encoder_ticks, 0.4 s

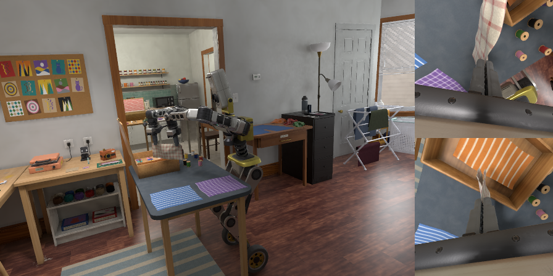R joints 110 16 -105 58 -71 97 -96, 550 -132 1031, -4 -6 -100, -70 -71 7, 2. L joints 114 14 -104 82 127 -83 19, 426 -10 1029, -17 -16 -97, -67 -70 23, 2. Torso joints 370. Base. Camera 817 1611 1416, -35 -91 -21, -93 37 -7
3298,2235,859,2710,1243,3152,956,2,3350,2206,868,2976,3498,1107,2264,2,370,0,0,2048

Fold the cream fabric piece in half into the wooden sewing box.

3281,2208,857,2600,1204,3161,720,0,3340,2142,868,2918,3536,1178,2408,1,369,0,0,2048
